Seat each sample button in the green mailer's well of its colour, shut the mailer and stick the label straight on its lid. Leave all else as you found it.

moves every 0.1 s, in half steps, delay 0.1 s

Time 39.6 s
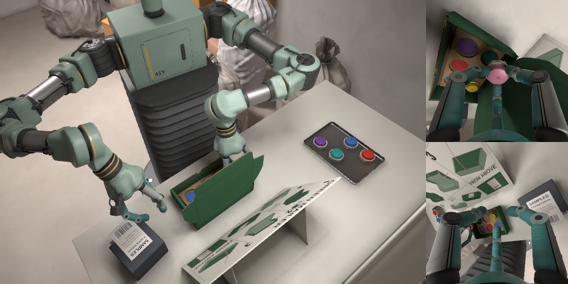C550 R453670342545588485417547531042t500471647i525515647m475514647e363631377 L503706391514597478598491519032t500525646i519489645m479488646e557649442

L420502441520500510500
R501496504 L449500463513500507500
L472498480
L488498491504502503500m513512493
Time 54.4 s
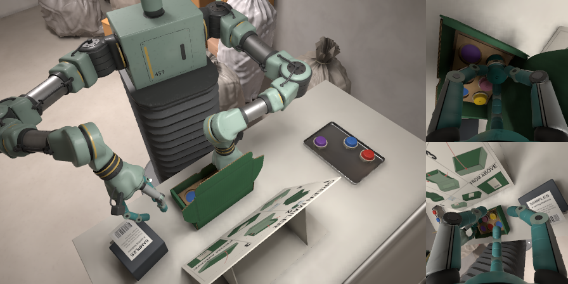C550 R454670343545588485417547530042t500471647i525515647m475514647e363631377 L503715389512599495599488502033t500524646i523486646m480488646e551652437

L502536502
L502528502
L500518502
L501512504
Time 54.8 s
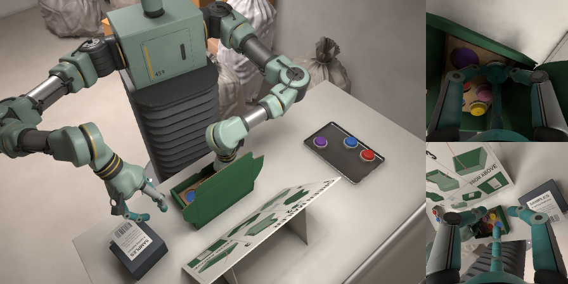C550 R454670343545588485417547530042t500471647i525515647m475514647e363631377 L504722389512599495599488502033t500523646i523486646m480488646e550657437

Lt501490496i482511491m516509492
hold
Lm515508493
hold
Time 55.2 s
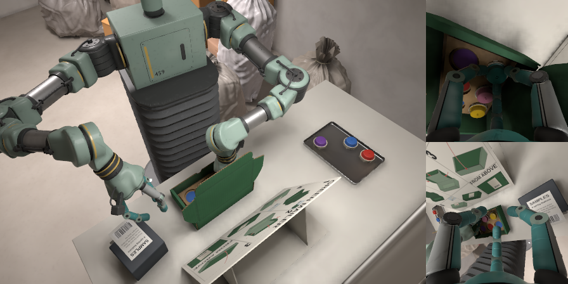C550 R454670343545588485417547530042t500471647i525515647m475514647e363631377 L504723389512599495599488502034t500524646i523486646m480488646e550657438

hold
Lt500491497i486508494m511506496
Lt500497499i495503498m504502499
Lt500501500i501500500m499500500
Lt500502500i502499500m498499500
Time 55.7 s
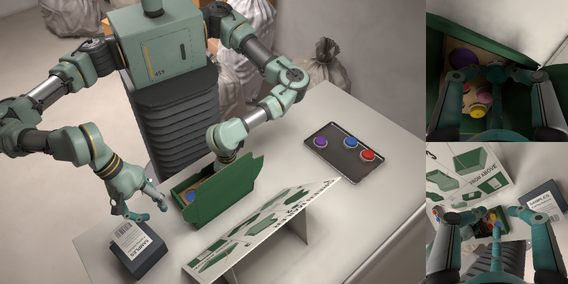C550 R454670343545588485417547530042t500471647i525515647m475514647e363631377 L504723389512599495599488502034t500525646i523487646m480488646e550658438

Lt500502500i503498500m498498500
hold
Lm498498500
hold
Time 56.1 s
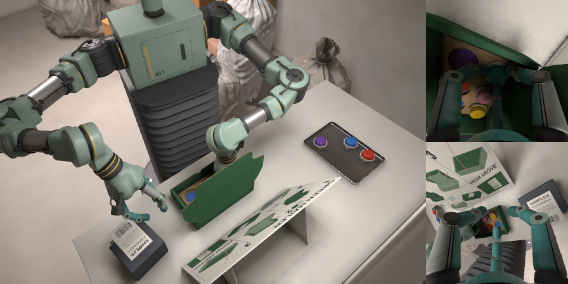C550 R454670343545588485417547530042t500471647i525515647m475514647e363631377 L504723389512599495599488502039t500527647i525485646m478487646e550658438

L499494504
L497472504i499500500
L496444507498502500500t500501500m499499501
L506418522493504496500m498499501
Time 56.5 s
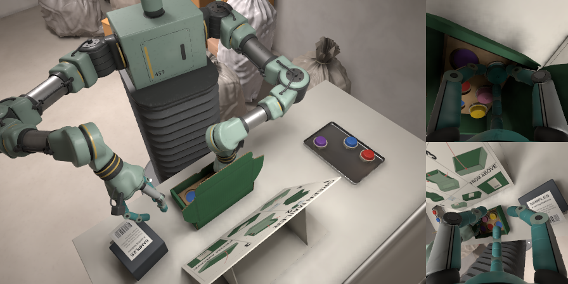C550 R454670342545588485417547530042t500471647i525515647m475514647e363631377 L504722389512599495599488502041t500527647i526485646m476486646e550657438

L522408539487506493500t500502500
L556426565478510489500i501500500
L587454583470514486500
L612480591466516485500
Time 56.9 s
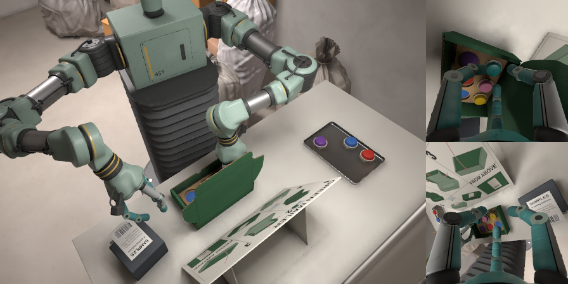C550 R454670342545588485417547530042t500471647i525515647m475514647e363631377 L508710395515598487599485500043t500529647i525485646m475485647e555649441

L627494588469518483500
L636500575475518485500
L642502562482518486500
R500498502 L646502553490518490500e576498655
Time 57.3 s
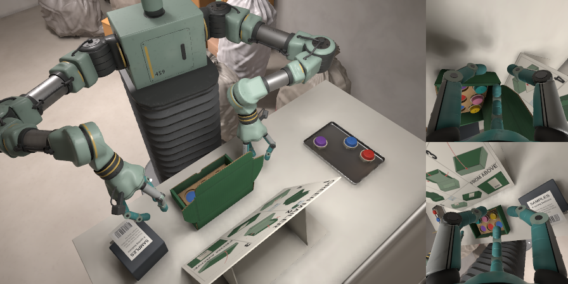C550 R454670343545588485417547530042t500471647i525515647m475514647e363631377 L528709407521593470597476494043t500529647i526485646m475485647e572647460

L650504545497516493500e561496650
L653504542503516495500e548494643
L653504538509514498500e534490623
L653504540512512500500
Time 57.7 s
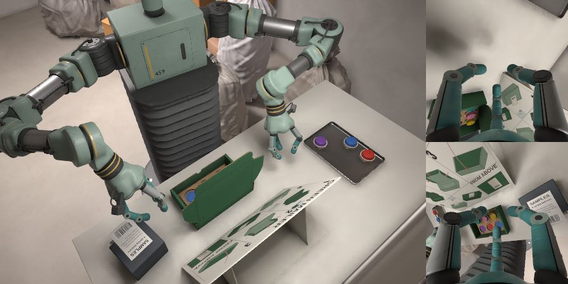C550 R454670343545588485417547530042t500471647i525515647m475514647e363631377 L551709413522592466595472485043t500529647i526485646m475485647e583646483

L653504540516512501500
L651502542518510504500
L650502544520510504500
L650502545522508504500
